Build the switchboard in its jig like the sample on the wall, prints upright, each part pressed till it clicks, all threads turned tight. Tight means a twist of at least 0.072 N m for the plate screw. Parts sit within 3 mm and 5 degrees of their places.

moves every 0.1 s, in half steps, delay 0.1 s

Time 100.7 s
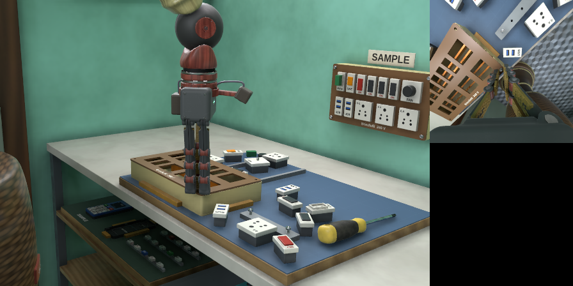C515 R493575465500600500496500400009e431423447

R499498497501494498500
hold
hold
hold
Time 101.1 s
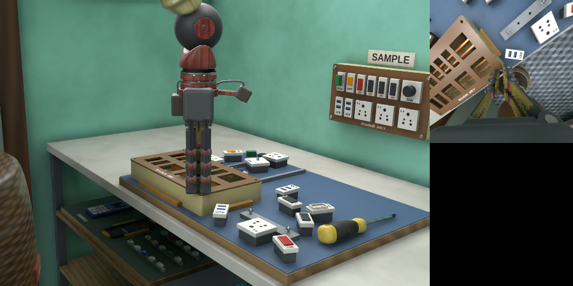C515 R493575465500600500502500400008e431423447

hold
R500498500500550500500
R501498503502598501500
R502498504502626501500
R504498505502628501500
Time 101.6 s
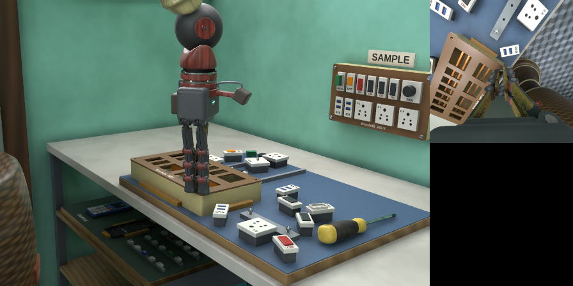C515 R494575466500600500450500413008e431423447

R505498503502628501500
R506498502502626501500
R506498499502626501500
R507498497502628501500
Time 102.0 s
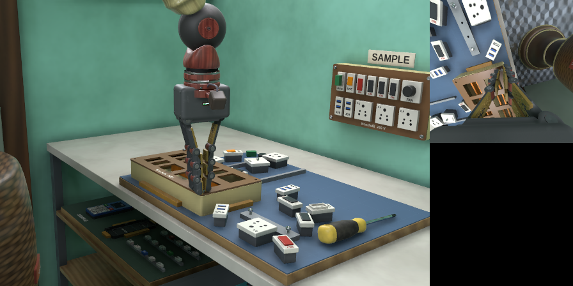C515 R495575467500600500401500483008e432424448

R505496496500628500500
R506496494500628500500
R504496493500626500500
R503496492503626499500
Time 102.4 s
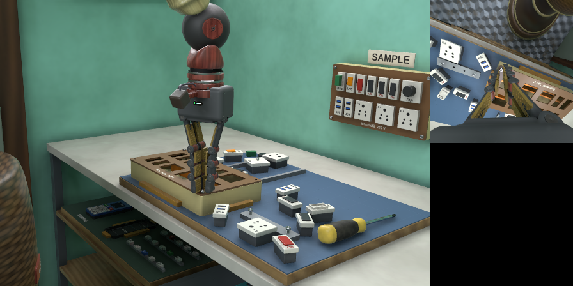C515 R497575467500600500425500566008e433424448

R501496491503628499500
R499496490502628501500
R497496489501626503500
R496496491502626501500
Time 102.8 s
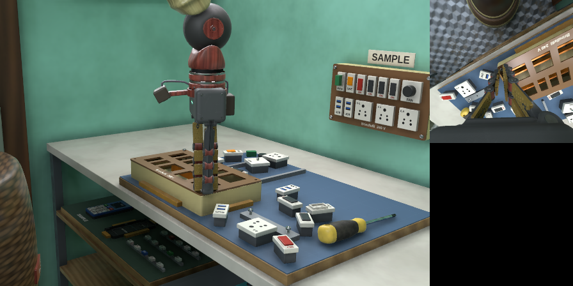C515 R497575465500600501504499600008e433424447

R495496490500628500500
R494496491500628500500
R493496493502628501500
R492496495502628501500
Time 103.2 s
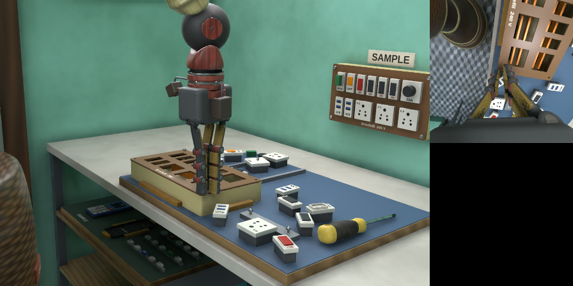C515 R496575464501600500573500569008e433424446

R492496495502626501500
R490496496502626501500
R491496499502628501500
R493496500502628501507
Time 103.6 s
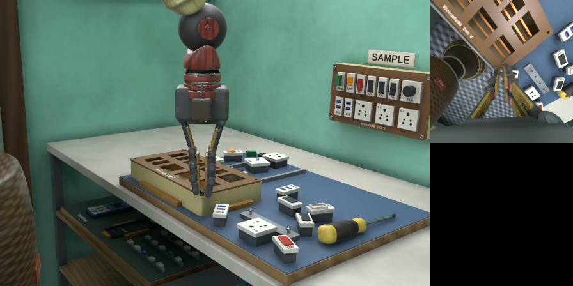C515 R495575464500600500597500476008e432423446

R492496502502626501500
R493496503502618501500
R496496502502578501500
R498498499500534500500
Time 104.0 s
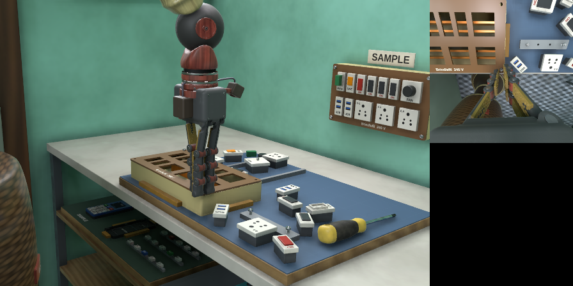C515 R494575464500600500557500418014e431423446

hold
hold
hold
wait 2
R500496496500454500500
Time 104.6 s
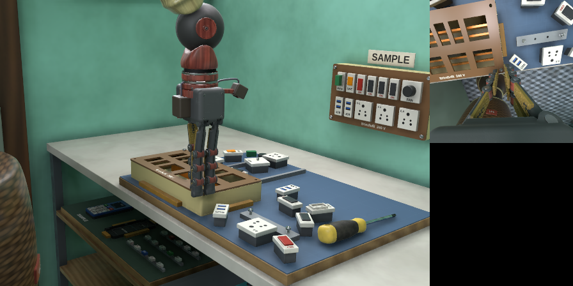C515 R494575464500600500551500414015e431423446

R502496494500408500500
R504496493500382500500
R503496495500380500500
R505496496499380497500
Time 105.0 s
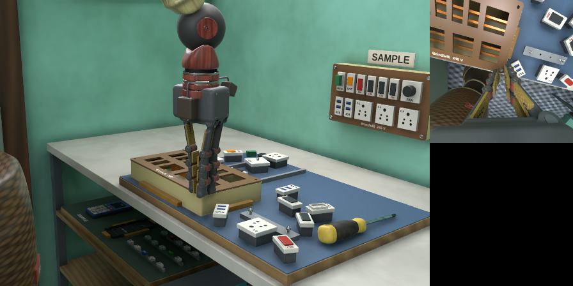C515 R494575464500600500586500449015e432423446

R506498499499380497500
R506496499498380499500
R504496500500380500500
R504496500500382500500
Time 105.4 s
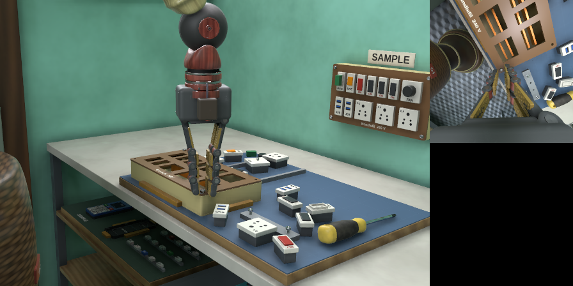C515 R496575464500600500592500540015e432423446

R503498502498382499500
R502498504498380499500
R501498506498380499500
R500496504500382500500
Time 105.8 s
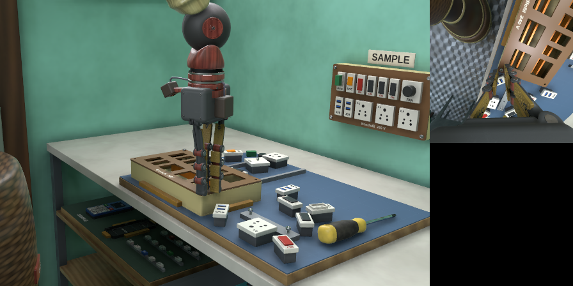C515 R497575465500600500532500595015e433424447

R498496503500382500500
R498496503500380500500
R497496505499380497500
R495496504499380497500
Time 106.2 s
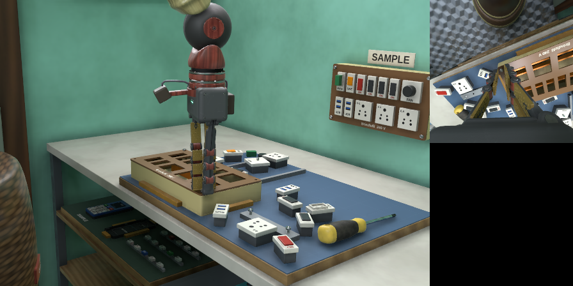C515 R497575466500600500461500592015e433424447

R492496502498382499500
R492498502498382499500
R493498500500380500500
R492498497500380500500
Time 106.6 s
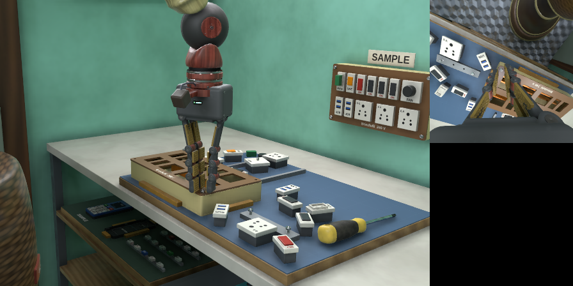C515 R496575467500600500406500534015e432424448

R490498496498380499500
R490498496498382499500
R492496495498382499500
R494496491500382500500
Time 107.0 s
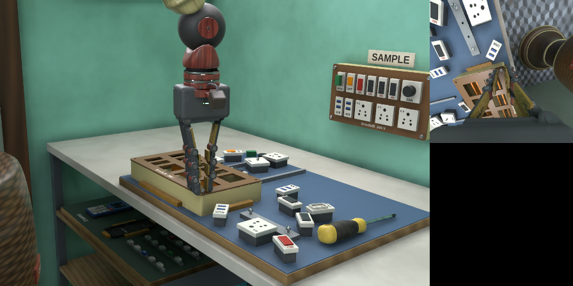C515 R494575467500600500412500453015e431423448

R494498491500388500500
R497500493500426500500
hold
R498498499
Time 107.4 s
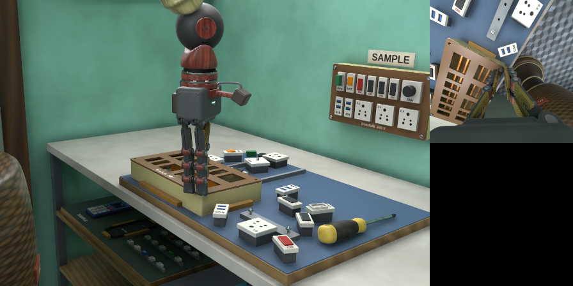C515 R494575466500600500467500406015e431423447

R498498499500500500500
hold
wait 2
R499500497501500498493
R499500497501500498493
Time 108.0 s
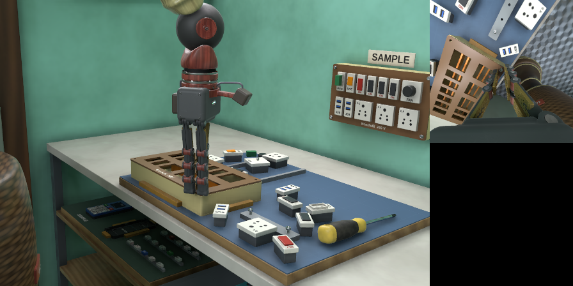C515 R494575466500600500467500406015e431423447

R499500497500500500493
hold
hold
R497500498500500500488
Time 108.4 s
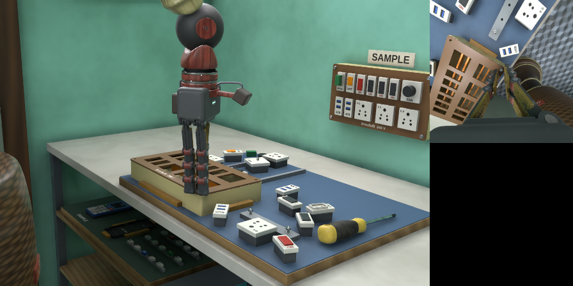C515 R494576466500600500467500406009e431423447

hold
hold
hold
hold
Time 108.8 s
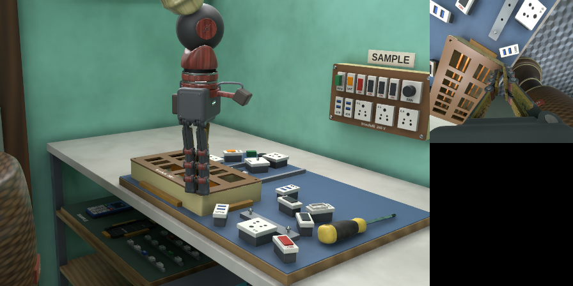C515 R494576466500600500467500406008e431423447

hold
hold
R497498498500506500500
R498498499500530500500
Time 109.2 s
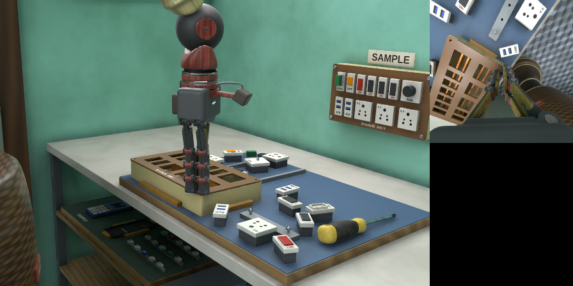C515 R494576466500600500467500406007e431423447

R499498502502558501500
R501498503502576501500
R502498501502580501500
R502498501502578501500
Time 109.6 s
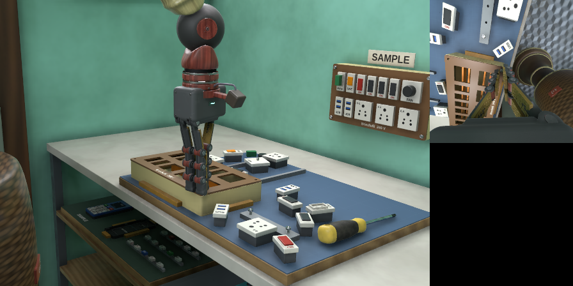C515 R494576466500600500432500426007e431423447

R502498501503578499500
R503498499501578498500
R503498499500578500500
R503498499502578501500
